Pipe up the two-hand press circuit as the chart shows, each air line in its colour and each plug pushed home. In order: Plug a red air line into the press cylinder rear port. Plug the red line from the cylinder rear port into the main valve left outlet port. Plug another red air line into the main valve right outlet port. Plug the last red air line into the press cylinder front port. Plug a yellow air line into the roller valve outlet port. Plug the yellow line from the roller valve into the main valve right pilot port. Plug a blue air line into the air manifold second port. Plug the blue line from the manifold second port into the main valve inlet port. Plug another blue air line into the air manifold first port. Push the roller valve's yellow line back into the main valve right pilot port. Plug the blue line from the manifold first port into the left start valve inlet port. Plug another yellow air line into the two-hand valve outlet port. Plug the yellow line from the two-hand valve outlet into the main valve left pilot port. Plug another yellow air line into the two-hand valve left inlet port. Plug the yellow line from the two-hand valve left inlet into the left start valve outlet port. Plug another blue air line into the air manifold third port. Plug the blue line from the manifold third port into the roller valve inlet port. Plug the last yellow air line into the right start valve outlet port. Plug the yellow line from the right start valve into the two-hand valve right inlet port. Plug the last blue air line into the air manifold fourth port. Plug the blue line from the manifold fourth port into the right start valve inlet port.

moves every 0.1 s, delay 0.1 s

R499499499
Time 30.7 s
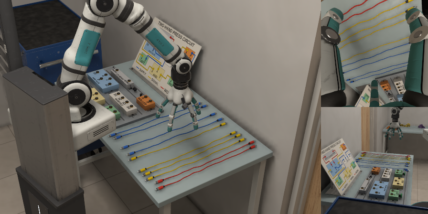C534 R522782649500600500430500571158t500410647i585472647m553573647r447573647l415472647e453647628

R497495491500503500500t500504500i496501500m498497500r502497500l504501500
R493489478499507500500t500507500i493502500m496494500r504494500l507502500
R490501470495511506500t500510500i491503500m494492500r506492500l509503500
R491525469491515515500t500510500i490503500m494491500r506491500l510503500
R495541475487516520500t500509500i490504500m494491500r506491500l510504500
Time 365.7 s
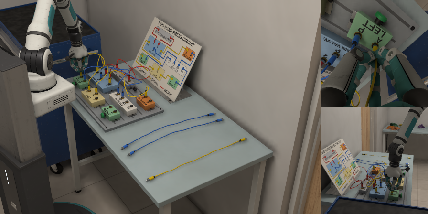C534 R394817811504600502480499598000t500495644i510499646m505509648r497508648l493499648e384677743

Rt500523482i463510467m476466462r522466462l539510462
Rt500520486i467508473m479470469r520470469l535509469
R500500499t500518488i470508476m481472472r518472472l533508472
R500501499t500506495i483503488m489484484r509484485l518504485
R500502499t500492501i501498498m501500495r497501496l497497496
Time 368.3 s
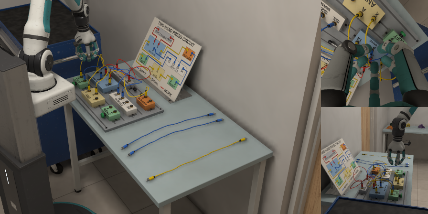C534 R413785781506600494467508594028t500478647i521494647m513518646r487518647l478494647e389652712

R533500446488498503500
R533500447488499504500
R533501446489499505500
R534501446489499506500
R534500446490501507500
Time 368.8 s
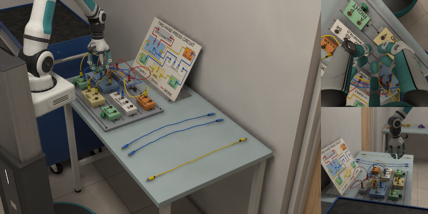C534 R431785751499597474462523590028t500478647i521493647m513518646r487518647l478494647e397651706

R534500446491502508500
R534501445491502508500
R534505446492503509500
R533511447493504511500
R532521449493504513500
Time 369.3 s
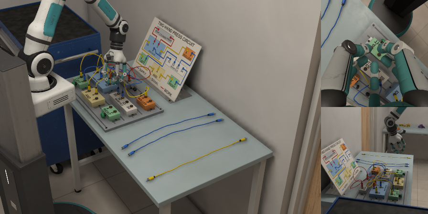C534 R449786722481590461462530587028t500478647i521493647m513518646r487518647l478494647e412654702

R530530453493504514500
R528537456494503514500
R526542458496502514500
R525544459497502513500
R524543461499503512500
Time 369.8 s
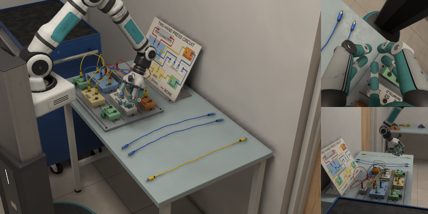C534 R464804698455577455459527587028t500478647i521493647m513518646r487518647l478494647e440676700

R520538465500504509500
R517533470500503506500
R514526476501503503500
R510520481501504500500
R505510489
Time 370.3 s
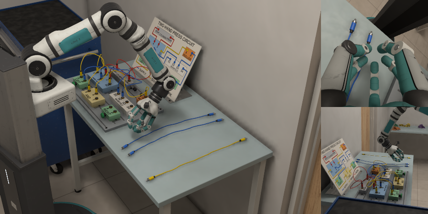C534 R474822681442570459462521590028t500478647i521493647m513518646r487518647l478494647e455695692

hold
hold
R499500500499500500500
R499500500
hold
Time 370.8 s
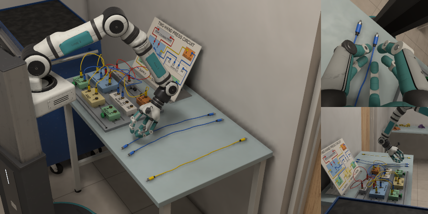C534 R475824680442570459464522590028t500478647i521493647m513518646r487518647l478494647e456696691

hold
hold
R499499500
R498499501
hold
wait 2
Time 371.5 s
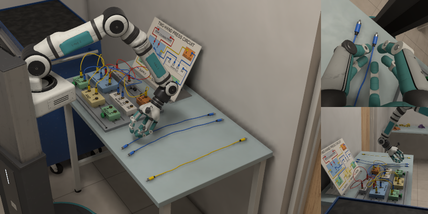C534 R474824680442570459464522590028t500478647i521493647m513518646r487518647l478494647e455695692

R491505496501494500500
R483512493501487500500
R479514493501484500500
R480513493500485499500
R486513493500491499500
